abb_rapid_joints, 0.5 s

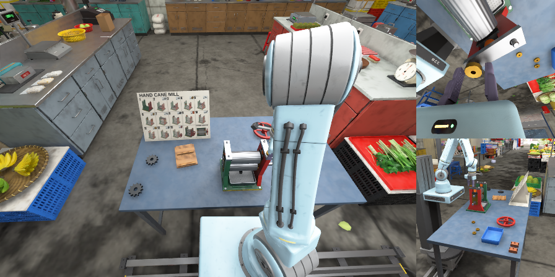R joints -27 21 -48 130 15 45 59, 414 -81 251, 1 0 -100, 93 -36 1, 40. Torso joints 595. Base. Head 0 49. Camera 18 184 779, 65 0 -76, 0 -100 0
MoveAbsJ [-27.0,21.5,-48.2,129.6,14.8,44.7,59.1], vmax, fine, tool0;
g_MoveTo 40.1;
Set_torso [594.6];
Set_base [0.0,0.0,0.0];
Set_head [-0.1,49.3];

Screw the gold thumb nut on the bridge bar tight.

MoveAbsJ [-15.2,16.7,-29.2,130.7,3.3,41.4,9.1], vmax, fine, tool0;
Set_base [-0.1,0.0,0.0];
